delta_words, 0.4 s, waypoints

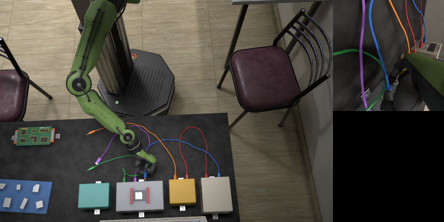R -121 1423 265, -13 57 -81, 95 31 6, 0, tips 19 36 106, 21 57 109, 6 45 63, -10 43 56. Base. Camera 1471, -2 93 37, 100 2 0

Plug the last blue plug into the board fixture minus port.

R right 2 down 14 tipaway 0 close 1t500510495i500490494m500500500r500499500 B499500500
